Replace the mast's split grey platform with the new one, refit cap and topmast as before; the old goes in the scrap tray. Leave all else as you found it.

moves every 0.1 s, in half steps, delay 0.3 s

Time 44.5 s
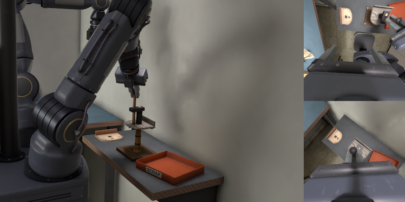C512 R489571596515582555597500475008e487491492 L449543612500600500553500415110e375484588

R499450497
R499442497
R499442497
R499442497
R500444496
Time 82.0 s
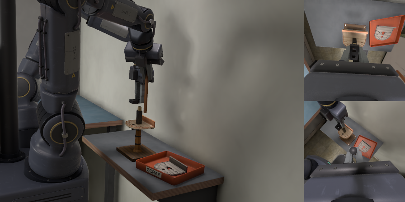C512 R500545550515582556597500475008e453484450 L493576597500600501552501415027e421488590

L498512499
L498512499
L498514499
L498520499
L498524499
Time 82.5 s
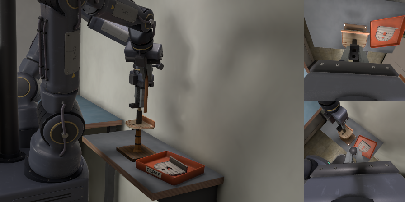C512 R500545550514582556597500475008e453484450 L493581597500600500553501415027e422489590

L498526499
L498524499
hold
hold
L496506499
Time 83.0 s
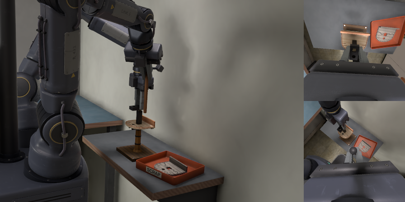C512 R500545550515582556597500475008e453484450 L493583597500600501553501415027e424490591

L496502499
hold
hold
L498502499500500500519
hold
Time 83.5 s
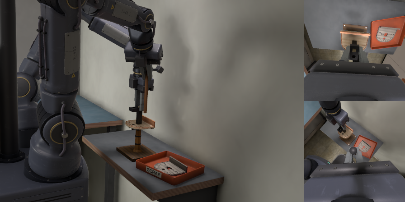C512 R500545550514582556597500475008e453484450 L493584597500600501553501415027e424490591

hold
hold
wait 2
L496496499
L496488499
L498478499
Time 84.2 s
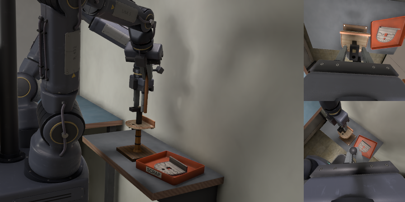C512 R500545550514582556597500475008e453484450 L493585597500600501553501415046e424490591

L497464501
R497500501 L493452506
R495500509 L483452522
R492498522 L471462543
R487498546 L456476571
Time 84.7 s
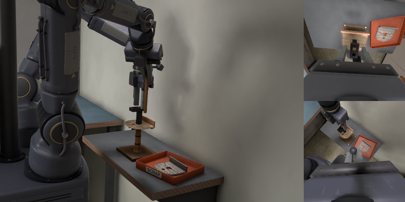C512 R500545550514582556597500475008e453484450 L493580597500600501553501415046e422489591

R483498568 L444488588
R476498593 L439498595
R470498608 L441500589
R469500617 L450500575
R467502616 L459498559
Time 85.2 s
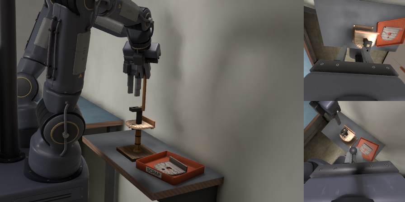C512 R498545559514582555597500475008e462484454 L485572611500600501553500415046e413487594

R473506601 L472498541
R478510577 L483498523
R488512544 L493498508
R493512523
R497506507
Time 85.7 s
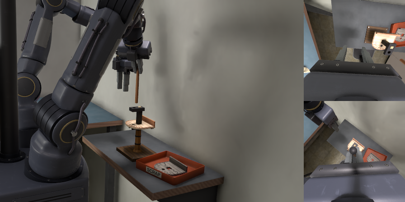C512 R490546589514582555597500475008e483488479 L473572630500600500553500415046e406487597

R498502499
hold
hold
hold
hold
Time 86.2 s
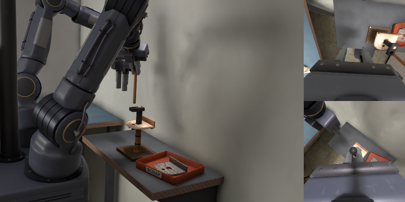C512 R488549596515582555597500475008e484489486 L472572631500600501553501415046e406487598

hold
R501498496
hold
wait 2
R499504497502500501500
R500510496501500503500
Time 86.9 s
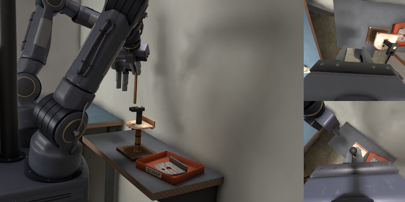C512 R489549596515582555597500475008e484489486 L472572631500600501553501415046e406487598

R501516496501500503500
R499518497
R499516497
R499514497
R498516499
R499522497
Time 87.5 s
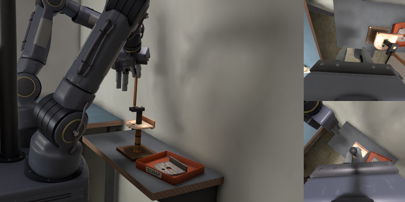C512 R489552596513582556597501475008e485489486 L472572631500600501553501415046e406487598

R497532497
R499540497
R498544499e514508514
R498542499
R499536497
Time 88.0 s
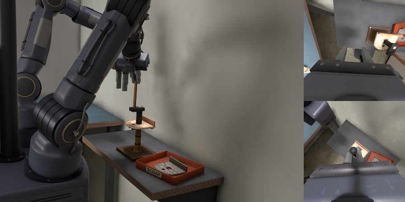C512 R489558596513582556597501475008e486490487 L472572631500600501553501415046e406487598

R497524497
R497518497
R498512499
R498510499
R499508497
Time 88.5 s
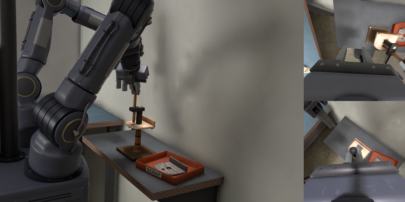C512 R489568596513582556597501475008e488491490 L472572631500600501553501415046e406487598

R499504497
hold
hold
R499500497500500500532
hold
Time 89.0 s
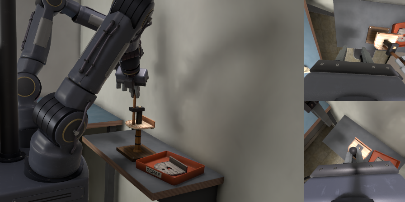C512 R489571596513582556597501475008e488491491 L472572631500600501553501415046e406487598

hold
hold
hold
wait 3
R498492495
R496484488
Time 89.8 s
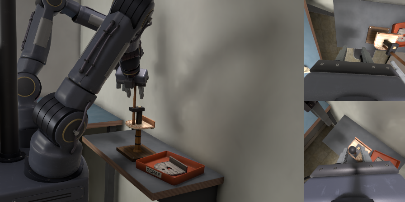C512 R489571596513582556597501475040e488491491 L472572631500600501553501415046e406487598

R493470478
R491452467
R492440454
R495434445
R508444433
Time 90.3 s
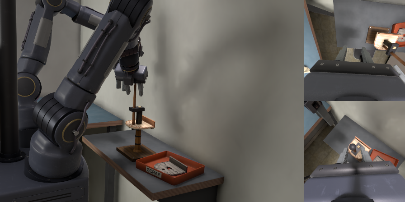C512 R488567593513582556597501475040e487490488 L472572631500600501553501415046e406487598

R526458414
R539472408
R539482419
R532490437
R522494459
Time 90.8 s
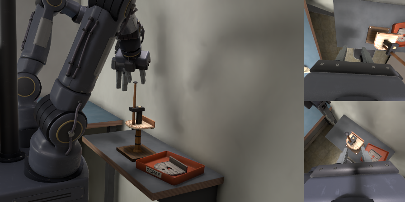C512 R491553575514581556597501475040e478486468 L472572631500600500553501415046e406487598

R511496476
hold
hold
hold
hold
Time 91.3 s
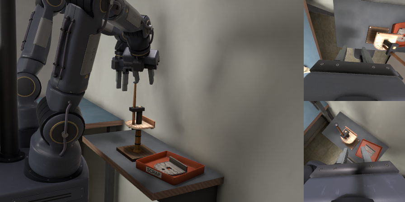C512 R497550563513581556597502475040e467484457 L472572631500600501553501415046e406487598

hold
hold
hold
hold
hold
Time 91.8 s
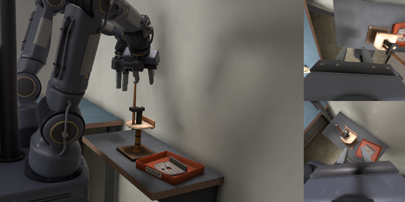C512 R497551563513582556597502475040e467484457 L472572631500600501553501415046e406487598

hold
hold
hold
hold
hold
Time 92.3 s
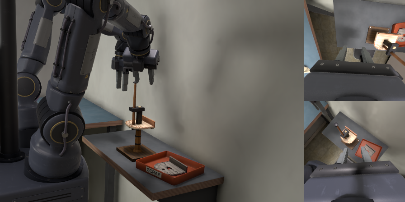C512 R497551563513582556597502475040e467484457 L472572631500600501553501415046e406487598

done
